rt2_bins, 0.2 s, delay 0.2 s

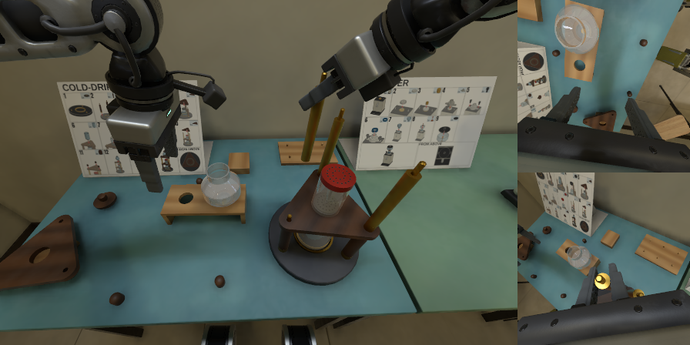R 433 -89 348, 46 48 -75, 72 -69 1, 18. L 358 164 263, 0 17 -98, -100 -1 0, 74. Base. Head 0 46. Camera 121 0 495, 69 0 -72, 0 -100 0

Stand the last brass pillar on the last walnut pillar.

0 95 139 118 127 127 182 255 128 128 128 128 128 128 83 128 128 128 128 128
